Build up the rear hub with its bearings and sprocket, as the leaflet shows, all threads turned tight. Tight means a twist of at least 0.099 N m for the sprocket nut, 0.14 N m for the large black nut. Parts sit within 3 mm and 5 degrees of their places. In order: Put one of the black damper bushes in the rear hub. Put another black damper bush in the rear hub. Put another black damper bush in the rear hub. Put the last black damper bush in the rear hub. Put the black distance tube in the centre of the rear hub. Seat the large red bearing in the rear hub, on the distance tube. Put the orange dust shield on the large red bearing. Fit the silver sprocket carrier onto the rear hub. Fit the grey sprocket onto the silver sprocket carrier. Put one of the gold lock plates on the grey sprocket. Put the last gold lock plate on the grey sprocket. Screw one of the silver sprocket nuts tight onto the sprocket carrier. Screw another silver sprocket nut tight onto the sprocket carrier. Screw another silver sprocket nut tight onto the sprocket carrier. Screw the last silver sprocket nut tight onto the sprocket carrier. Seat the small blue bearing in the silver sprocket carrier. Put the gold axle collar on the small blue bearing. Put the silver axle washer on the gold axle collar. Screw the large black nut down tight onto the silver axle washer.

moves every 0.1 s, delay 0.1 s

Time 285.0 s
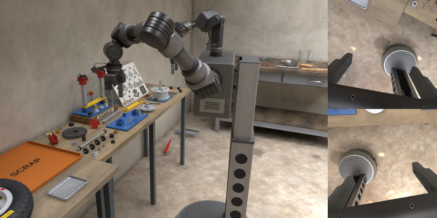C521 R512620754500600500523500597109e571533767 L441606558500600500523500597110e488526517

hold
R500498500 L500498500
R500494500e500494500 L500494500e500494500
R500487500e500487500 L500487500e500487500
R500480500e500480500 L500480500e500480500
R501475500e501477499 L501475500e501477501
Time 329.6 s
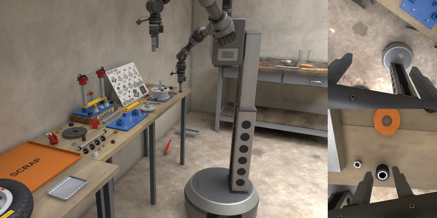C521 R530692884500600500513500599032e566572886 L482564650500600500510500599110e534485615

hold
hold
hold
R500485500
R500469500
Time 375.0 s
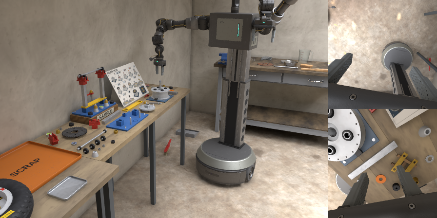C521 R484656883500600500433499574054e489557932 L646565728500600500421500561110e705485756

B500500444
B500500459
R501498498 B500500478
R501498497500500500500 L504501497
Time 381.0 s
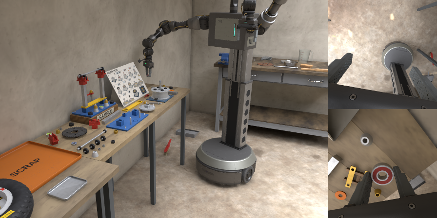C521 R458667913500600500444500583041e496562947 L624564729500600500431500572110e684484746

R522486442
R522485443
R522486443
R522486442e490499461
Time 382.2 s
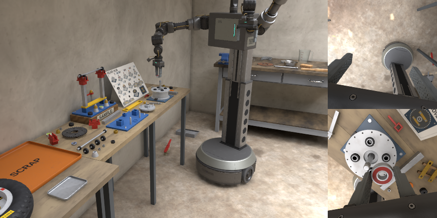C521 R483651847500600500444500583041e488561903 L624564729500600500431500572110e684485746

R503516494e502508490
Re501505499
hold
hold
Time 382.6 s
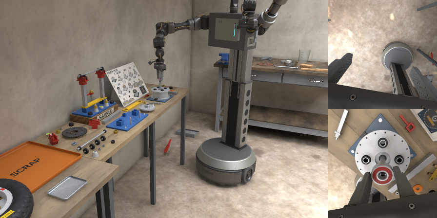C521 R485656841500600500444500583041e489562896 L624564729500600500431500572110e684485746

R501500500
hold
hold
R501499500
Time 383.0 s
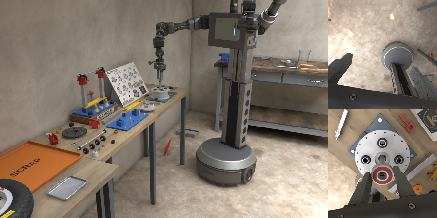C521 R485656841500600500444500583041e489562897 L624564729500600500431500572110e684484746

hold
hold
hold
R500500499
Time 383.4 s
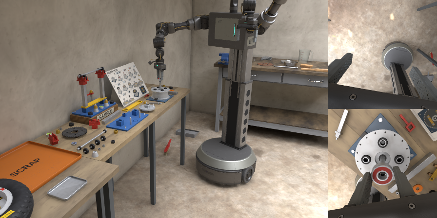C521 R485656842500600500444500583041e489562897 L624564729500600500431500572110e684484746

hold
hold
R500501501
R500503501
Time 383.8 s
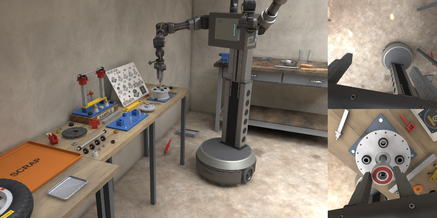C521 R485656841500600500444500583041e489562896 L624564729500600500431500572110e684484746

R500507501
R500507500
hold
hold
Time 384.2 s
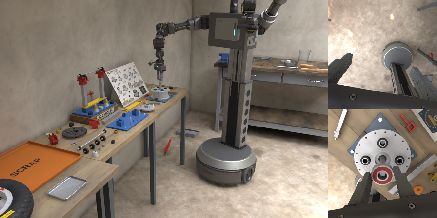C521 R485658842500600500444500583041e489563896 L624564729500600500431500572110e684484746

hold
R500503500500500500510
R500503500500500500508
hold
hold
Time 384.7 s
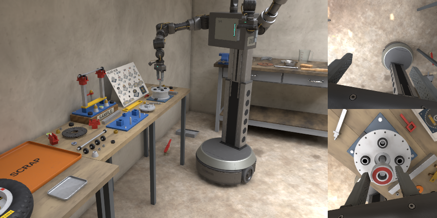C521 R485658842500600500444500583051e489564896 L624564729500600500431500572110e684484746

R500499500
R500496500
R500492500
R501491500
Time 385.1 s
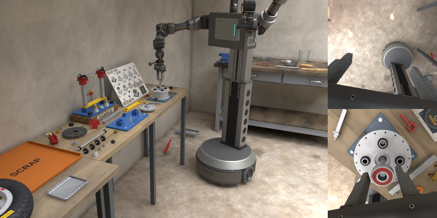C521 R485658841500600500444500583049e489563896 L624564729500600500431500572110e684484746

R500491500
hold
R500497500
hold
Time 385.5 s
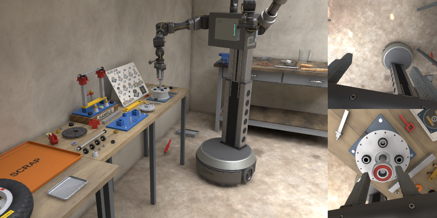C521 R485655841500600500444500583049e489562897 L624564729500600500431500572110e684484746

R501500500500500500470
hold
hold
hold
hold
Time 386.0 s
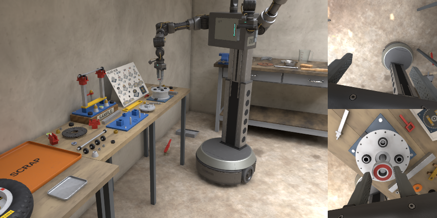C521 R485655841500600500444500583035e489562897 L624564729500600500431500572110e684484746

hold
R500502500
R500505500
R500511501
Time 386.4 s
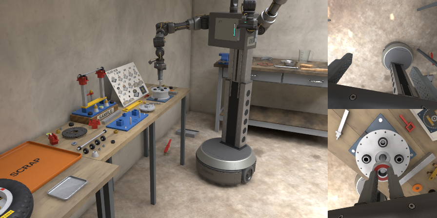C521 R485655841500600500444500583019e489562897 L624564729500600500431500572110e684484746

R500517501
R500526501
R499533501
R499537500
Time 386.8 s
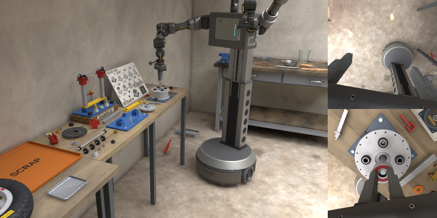C521 R485658841499600500444500583019e490564896 L625564730500600500431500572110e684484746

R499538500e505519493
R499537501e505519494
R499536501e505518493
R500533501
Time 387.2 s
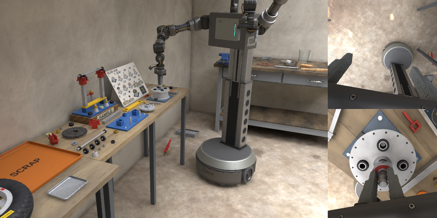C521 R485668841500600500444500583019e491569894 L625564730500600500431500572110e684485746

R500529501
R499525501
R499523500
R499520500
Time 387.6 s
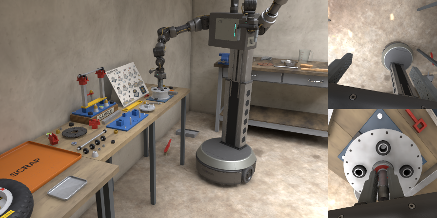C521 R485675841500600500444500583019e492573892 L625564730500600500431500572110e684485746

R500516500
hold
hold
R500500501
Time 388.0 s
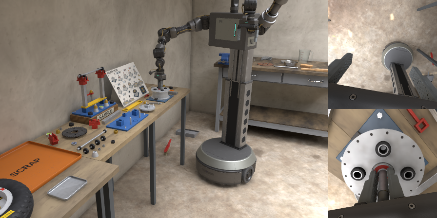C521 R485676841500600500444500583019e493574892 L625564730500600500431500572110e684485746

R500485501
R499463500
R500445501e490465511
R505443509
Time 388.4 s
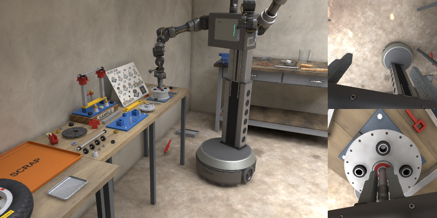C521 R485671841500600500444500583019e491571894 L623565729500600500431500572110e684485746

R510452519500499500500
R515476533500498500500
R520501545501497499536
R523516554501496499500
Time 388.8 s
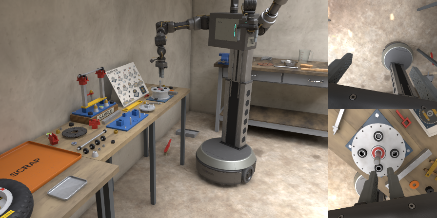C521 R488652847499600499443500582019e488560903 L624564729500600500431500572110e684485747

R524517554500496499500
R526517555500496500500e505506548
R527517555500496500500e507504547
R526517554500496500500
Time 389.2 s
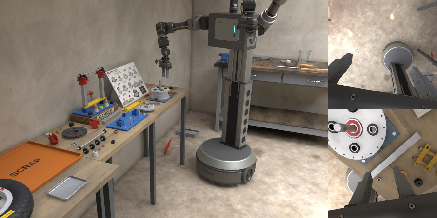C521 R498659868500600500439500579047e489563922 L624564729500600500431500572110e684485746

R524520551500496499500
R520531545500497499500
R516542536500498500500
R510551522
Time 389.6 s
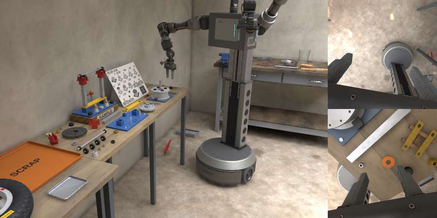C521 R507667888500600500435500576055e493566938 L624564729500600500431500572110e684485746

R505554510500499500500
R501548502e503524487
R500536499
R499519499
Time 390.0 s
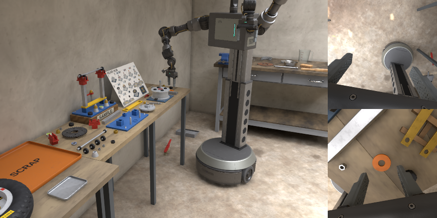C521 R510687894500600500434500575055e496576938 L624564729500600500431500572110e684485746

hold
hold
hold
hold
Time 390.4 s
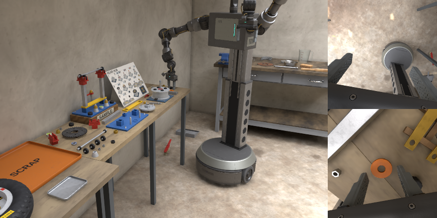C521 R510692894500600500434500575055e496579937 L624564729500600500431500572110e684485746

R500500499
hold
hold
hold
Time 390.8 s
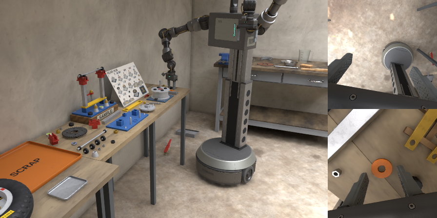C521 R510692893500600500434500575055e496579937 L624564729500600500431500572110e684485746

R499505499
R499510498
R499513498
R500510499
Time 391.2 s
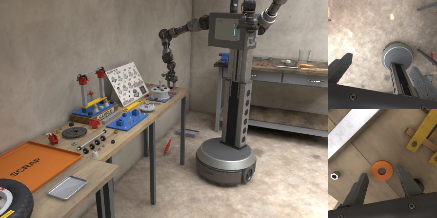C521 R510694893500600500434500575055e496580936 L624564729500600500431500572110e684485746

R500506500
hold
hold
R500500500500500500460
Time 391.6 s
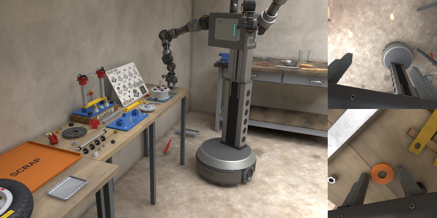C521 R510696893500600500434500575055e497581935 L624564729500600500431500572110e684485746

R500500500500500500460
R500500500500500500460
R500500500500500500460
R500500500500500500490
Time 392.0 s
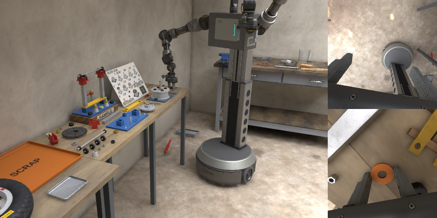C521 R510696893500600500434500575042e497581935 L624564729500600500431500572110e684485746

R500500500500500500490
R500500500500500500490
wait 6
R500500501
hold
hold
hold
R500487500
R500473500
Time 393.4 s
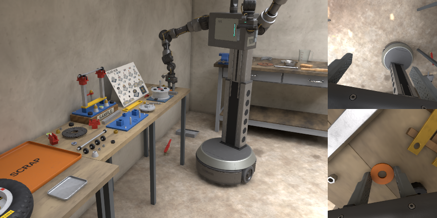C521 R509696893500600500434500575042e497581935 L624564729500600500431500572110e684485746

R500457500
R500449499
R498445495e495471508
R495447488501498500500e492471499
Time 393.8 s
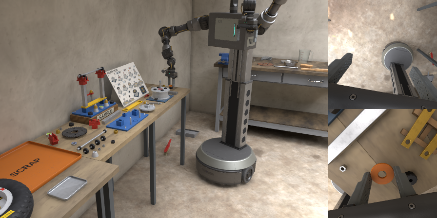C521 R509682893500600500434500575042e496574940 L624564729500600500431500572110e684485746

R488455476501496500500
R483464464501495500500
R479475454501494500500
R477481449500493500500
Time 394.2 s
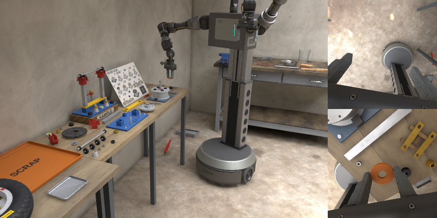C521 R506664885500600500431500572042e493565936 L624564729500600500431500572110e684485746

R476485448500493500500
R476485449500493500500
R477485450500493501500e495491454
R476485448500493501500e497489452
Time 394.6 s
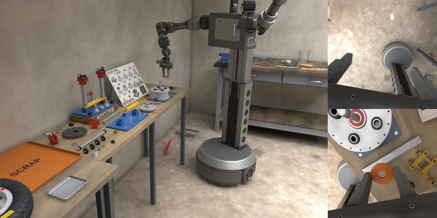C521 R496658866500600500425500566042e489563920 L624564729500600500431500572110e684485746

R476488449500493501500
R478493453500493500500
R485505467
R492515482
